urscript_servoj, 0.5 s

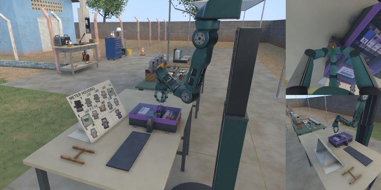R joints 25 5 115 -36 -99 -128, 360 -200 113, 0 0 -100, -1 100 0, 9, tips 0 -14 151, 11 6 151, -11 6 151. Torso joints 795. Base. Camera 7 1110 646, 34 -88 -34, -93 -36 0
servoj([0.4337, 0.0860, 2.0113, -0.6250, -1.7203, -2.2361])
rq_move(239)
set_thumb([0.000, -0.014, 0.151])
set_index([0.011, 0.006, 0.151])
set_middle([-0.011, 0.006, 0.151])
set_torso([0.795])
set_base([0.000, 0.000, 0.0000])

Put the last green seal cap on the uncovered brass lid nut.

servoj([0.4301, 0.0769, 1.9964, -0.6319, -1.7002, -2.2141])
rq_move(229)
set_thumb([0.000, 0.008, 0.138])
set_index([-0.016, -0.010, 0.129])
set_middle([0.016, -0.010, 0.129])
set_base([0.000, 0.000, -0.0004])
